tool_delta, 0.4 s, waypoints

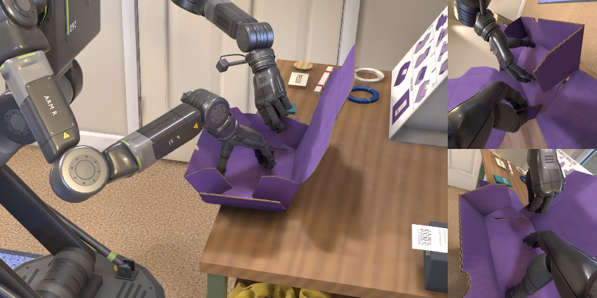R 61 887 1432, 1 100 3, 81 -3 58, 96, tips 15 -11 122, 21 106 124, 4 106 125, -12 107 122, -28 103 103. L 153 839 1549, 50 86 -8, 19 -1 98, 0, tips 13 -39 123, 23 -52 125, 5 -52 123, -10 -43 56, -22 -42 51. Base. Camera 1662, 1 50 86, 100 -2 0

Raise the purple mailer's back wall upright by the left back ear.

R500493521506501500491t499504501i500500500m500495502r500501499l499502499 L523500512500516503500t507478491i498509496m500508497r500500500l500500500 B500500500
